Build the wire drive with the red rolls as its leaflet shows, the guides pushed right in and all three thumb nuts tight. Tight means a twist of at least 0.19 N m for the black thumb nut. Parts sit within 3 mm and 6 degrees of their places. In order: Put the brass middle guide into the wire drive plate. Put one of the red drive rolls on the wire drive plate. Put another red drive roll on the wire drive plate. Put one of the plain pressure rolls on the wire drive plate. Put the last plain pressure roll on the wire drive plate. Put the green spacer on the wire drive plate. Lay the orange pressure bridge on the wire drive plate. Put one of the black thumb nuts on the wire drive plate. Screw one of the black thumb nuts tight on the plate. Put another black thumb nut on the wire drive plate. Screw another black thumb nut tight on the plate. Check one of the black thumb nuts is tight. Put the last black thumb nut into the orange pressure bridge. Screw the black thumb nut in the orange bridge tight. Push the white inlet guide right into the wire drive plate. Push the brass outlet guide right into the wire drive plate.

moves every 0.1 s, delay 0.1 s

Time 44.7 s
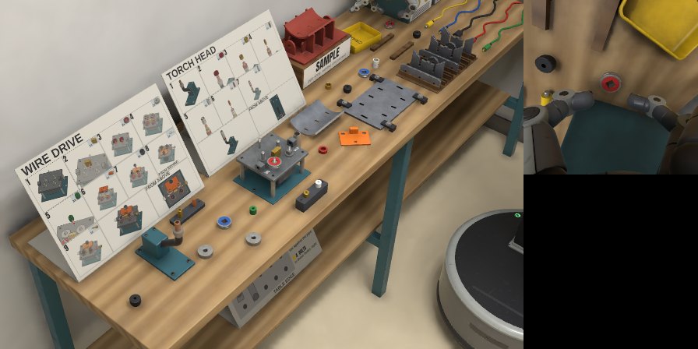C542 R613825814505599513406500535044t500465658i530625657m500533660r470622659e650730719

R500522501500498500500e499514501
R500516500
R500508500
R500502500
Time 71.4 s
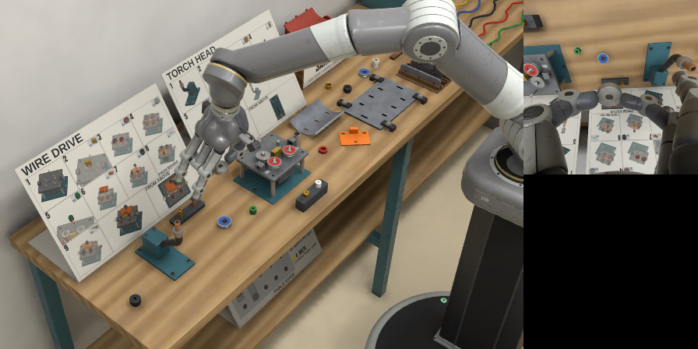C542 R484781575491599511422500438028t500471658i530595676m500523661r470594676e582678553

R517508529501547500500
R517508529500546499500
R516508529500546499500
R516508529500546500500
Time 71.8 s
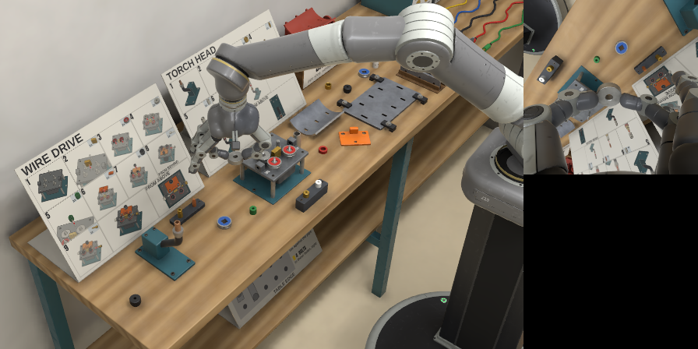C542 R492785587501599514400500505028t500471658i530595676m500523661r470594676e579682550

R516508529500546500500
R517508530500546500500
R517508530500546500500
R517508529500546499500
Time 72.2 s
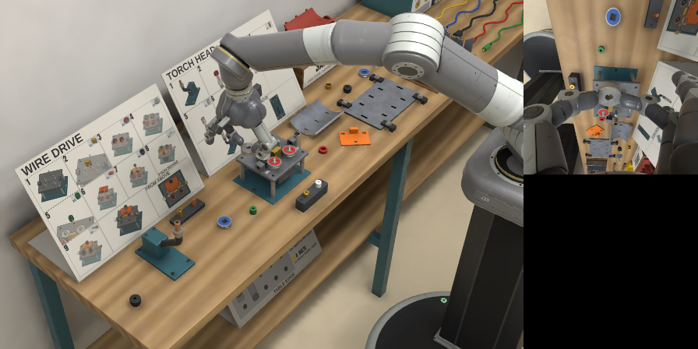C542 R499789600509599510428500570028t500471658i530595676m500523661r470594676e575687551

R517508530500545499500
R517508530501545500500e489514507
R517508530501546500500e490514507
R517508529500546500500e491513510
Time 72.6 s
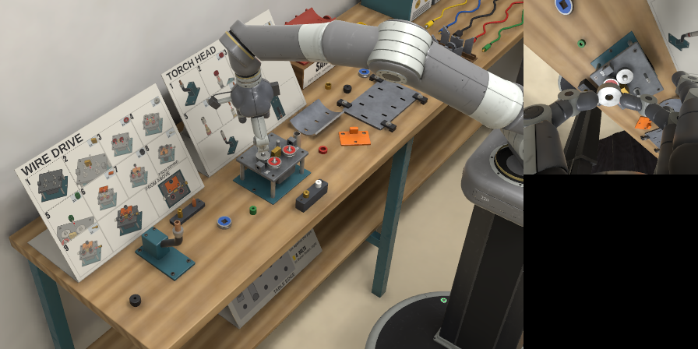C542 R506792614514599501491500600028t500471658i530595676m500523661r470594676e570692555

R518509530500546501500
R518513530500546501500
R517518527500543500500
R511523519500530500500
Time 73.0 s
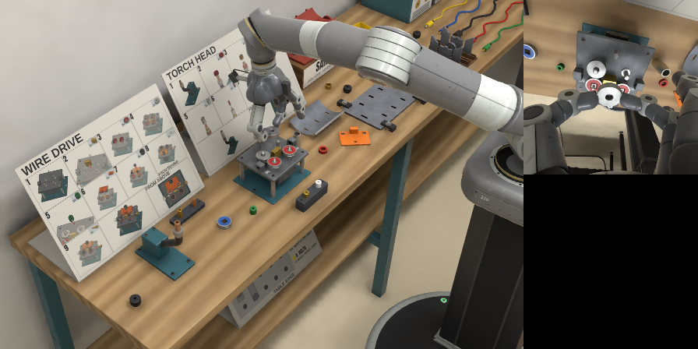C542 R514797626511599492559500581028t500471658i530595676m500523661r470594676e566698559

R506525510500515500500
R503516503501505500500
hold
R500499499
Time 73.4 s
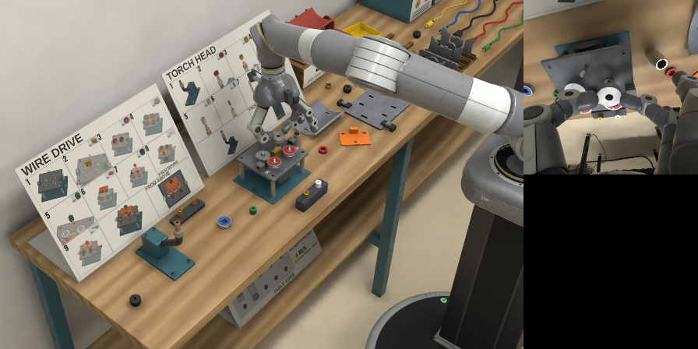C542 R517806632508599489581500559028t500471658i530595676m500523661r470594676e563705562

hold
R500501500500500500500
R500504500
R500507500
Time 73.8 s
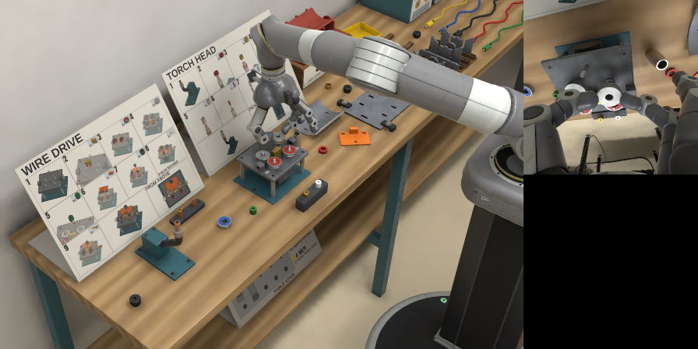C542 R517806632508599489581500559028t500471658i530595676m500523661r470594676e563705562

R500508500
R500509500
R500508500
R501508500
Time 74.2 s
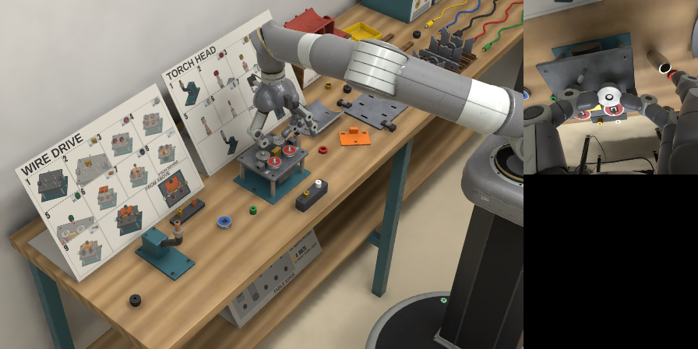C542 R517810632508599489580500559028t500471658i530595676m500523661r470594676e562707562

hold
R500501500
R500500500
hold
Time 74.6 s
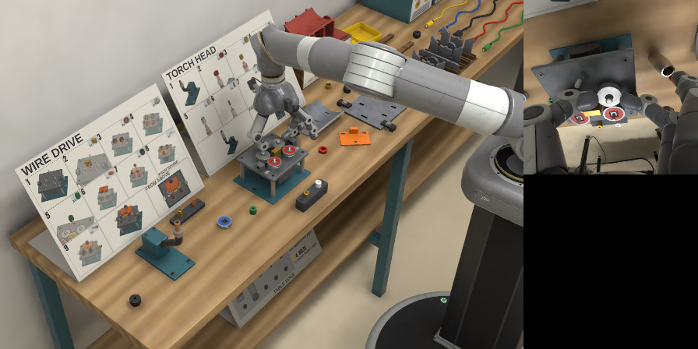C542 R517812632508599489581500559028t500471658i530595676m500523661r470594676e561708562

Rt500506497m500490495
Rt500502499m500496498
Rt500499500m500501500
Rt500498500m500502500
Rt500496500m500504500
Rm500504500
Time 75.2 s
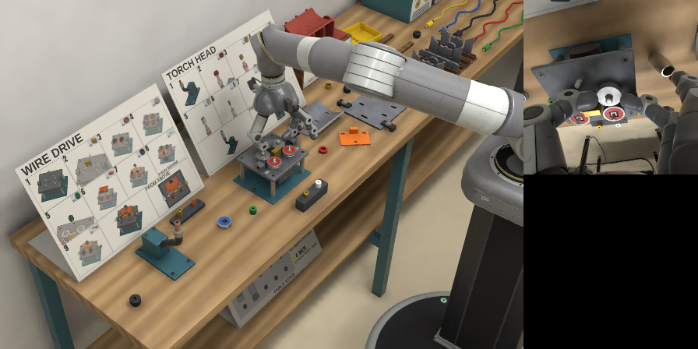C542 R517812632508599489580500559029t500470658i530595676m500523660r470594676e561708562

Rt500498500m500504500
hold
Rm500503500
Rm500502501
Rm500502501
R500499500
R500497500
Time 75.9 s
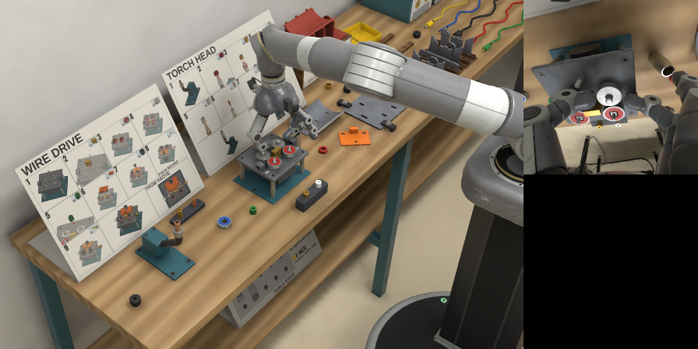C542 R517812632508599489580500559036t500468658i530595676m500528660r470594676e561708562

R501487500
R501476500t500501500i500512494r500513494
R500471499i500520489m500500499r500517491
R500474500i500520488r500517490
